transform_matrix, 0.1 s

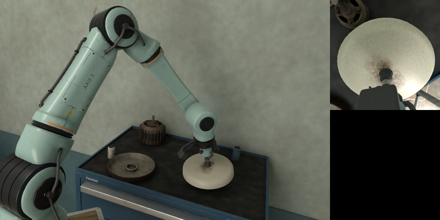R 368 -613 82, 6 -31 -95, -94 -33 5, 0. Camera -298 -99 567, 85 -42 -34, -41 -91 8
matrix: 0.332 -0.941 0.062 0.368 -0.889 -0.334 -0.314 -0.613 0.317 0.049 -0.947 0.082; gripper: 0.000

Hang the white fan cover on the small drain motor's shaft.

matrix: 0.347 -0.935 0.071 0.381 -0.879 -0.351 -0.322 -0.628 0.326 0.049 -0.944 0.106
